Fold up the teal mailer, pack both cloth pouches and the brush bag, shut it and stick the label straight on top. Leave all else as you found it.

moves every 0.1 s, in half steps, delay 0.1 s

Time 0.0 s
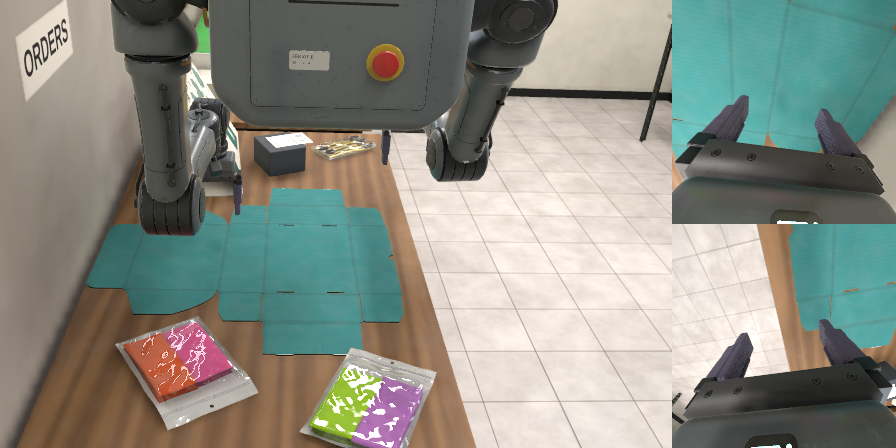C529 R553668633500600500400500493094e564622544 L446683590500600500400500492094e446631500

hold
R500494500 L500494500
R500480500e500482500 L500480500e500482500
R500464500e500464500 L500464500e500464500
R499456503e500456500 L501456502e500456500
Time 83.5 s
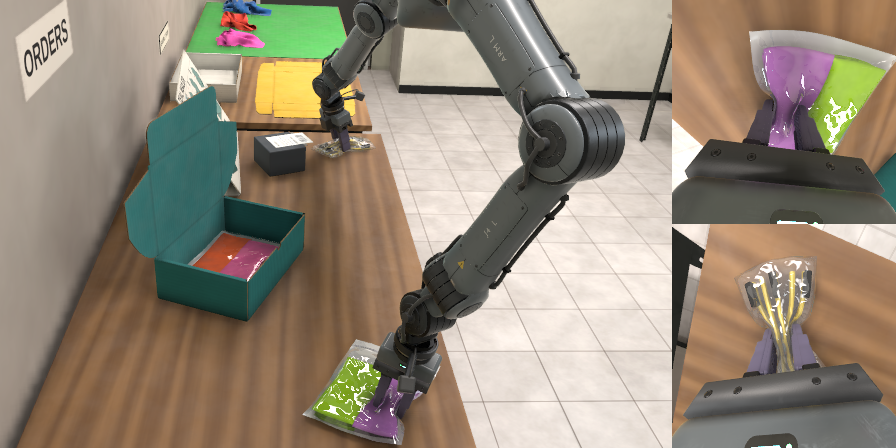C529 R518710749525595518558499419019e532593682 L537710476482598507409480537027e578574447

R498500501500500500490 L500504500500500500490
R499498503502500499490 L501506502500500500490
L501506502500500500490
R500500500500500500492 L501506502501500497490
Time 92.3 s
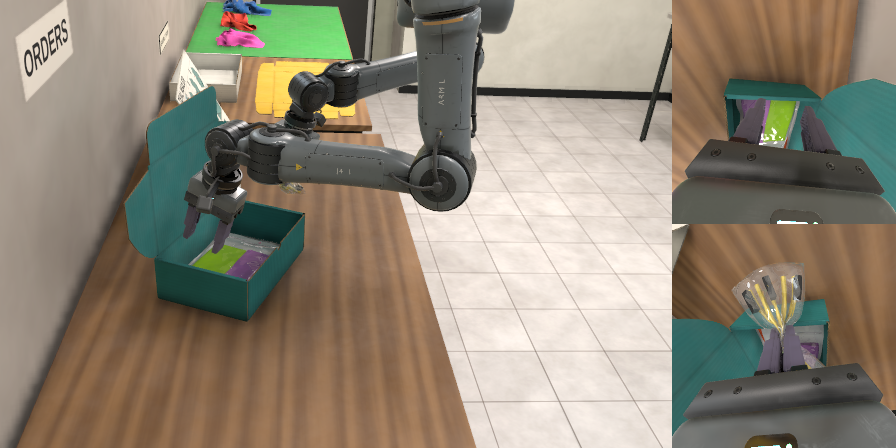C529 R481674611476597495592521466008e577608649 L450669535473596509410471532051e551613502

R464502403494498499500 L438476414499498510500
R458506404495498496500 L437478417498498508500
R456510405496500493500 L426486433497500507500
R455516411499500491500 L412494453499500506500
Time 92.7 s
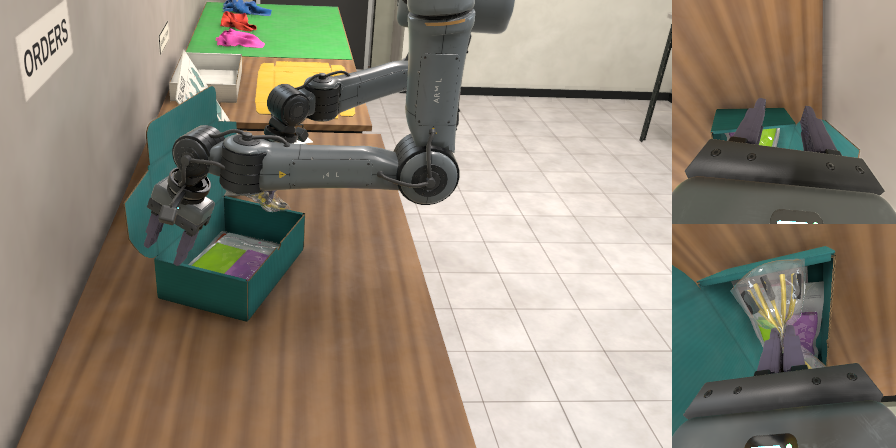C529 R473675590478597491593518467008e562612642 L437664517466594509412465531051e545613509

R453530428505500485500 L412500474502500503500
R459548448508500479500 L424506490
R469568472511500477500 L455504499
R482578494512500478500
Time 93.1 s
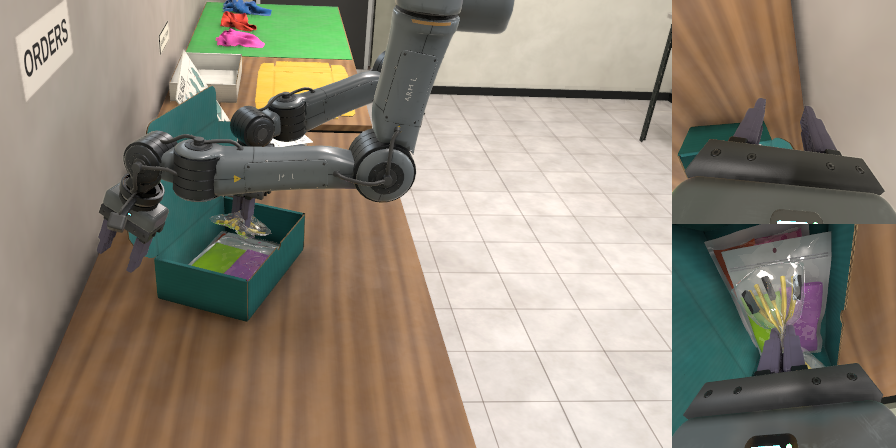C529 R462684572491599495594507467008e543613627 L417664510464593509413463531051e528613507

R494572506508500486500 L502502503
R500556504502500496540
R501530502500500500540
R501510502500500500540
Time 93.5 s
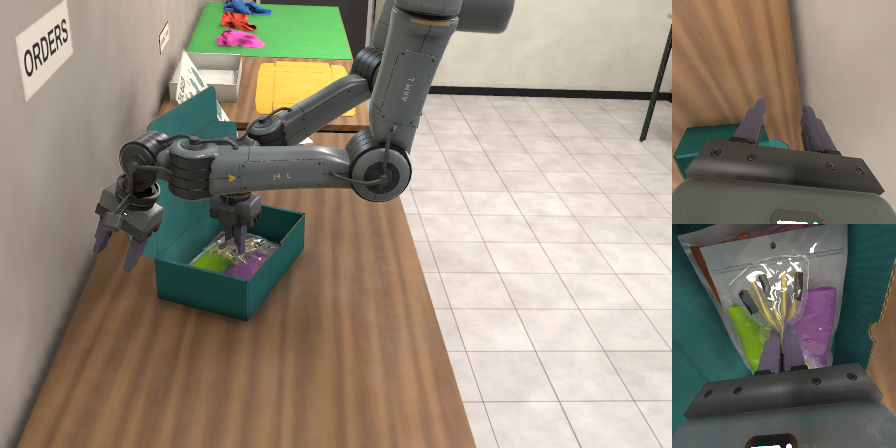C529 R460698573500600500594500467008e531610619 L417664510464593509413463531051e526612507

R501502502500500500540
R501502502500500500540
R503500501500500500535
hold
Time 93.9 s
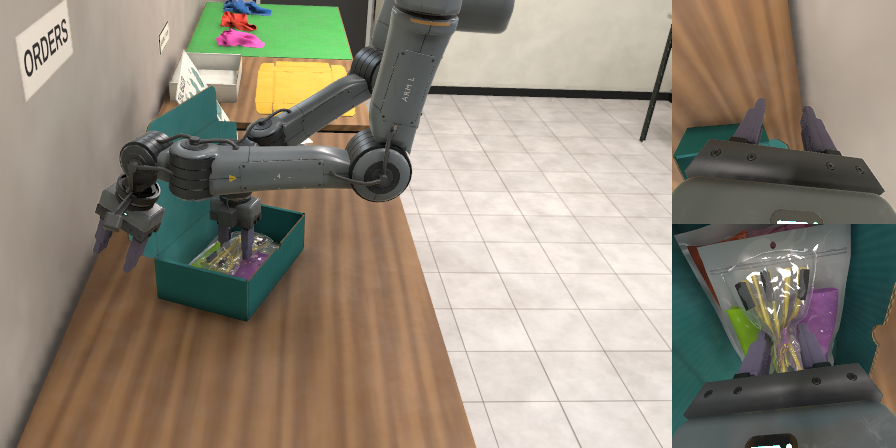C529 R460698573500600500594500467040e531610619 L417664510464593509413463531051e526612507

R500500500
hold
hold
hold
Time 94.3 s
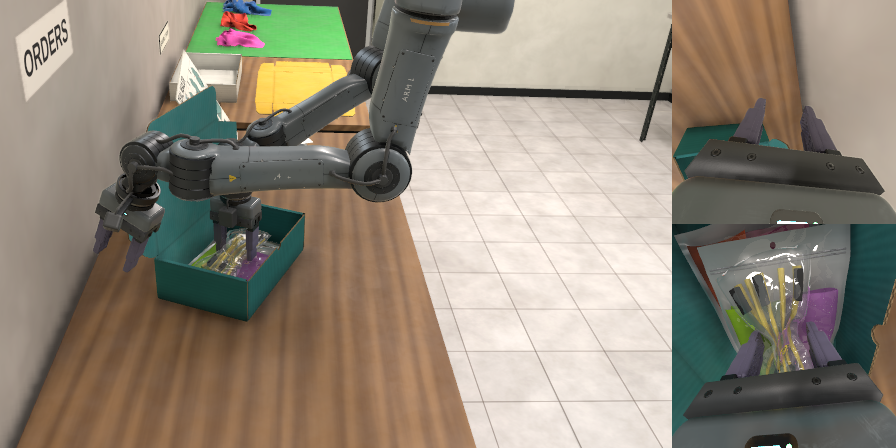C529 R460698573500600500594500467060e531610619 L417664510464593509413463531051e526612507

hold
hold
hold
hold
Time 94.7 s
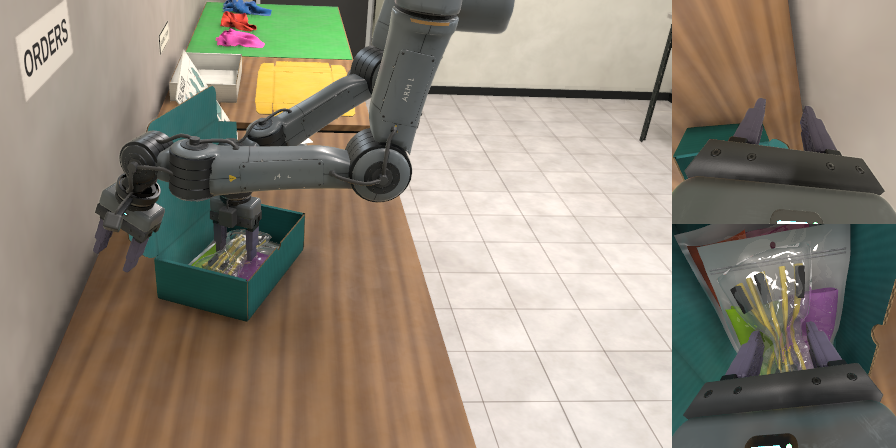C529 R460698573500600500594500467060e531610619 L417664510464593509413463531051e526612507

hold
L500498500
R500492500e504492495 L500492500e501494506
R500482500e504482495 L500482500e501482506
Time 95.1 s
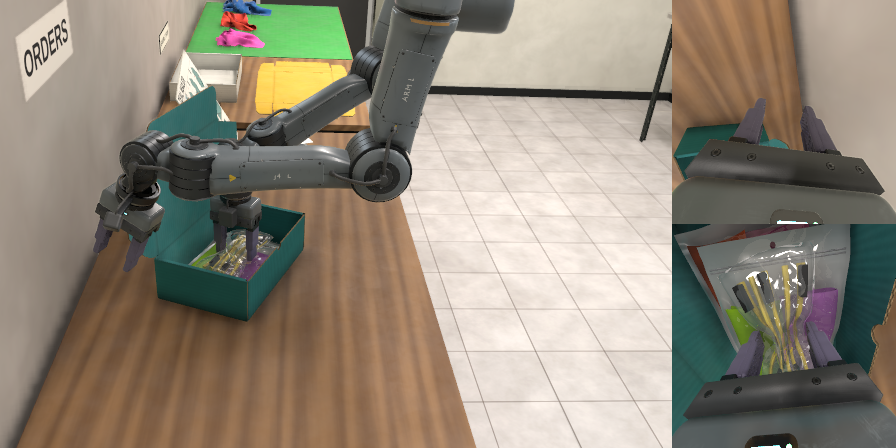C529 R460698573500600500594500467060e531610619 L417664510464593509413463531051e526612507

R500480500e501478497 L499480503e501480502
R498488501e498488501 L498488501e500488500
L500498500
hold
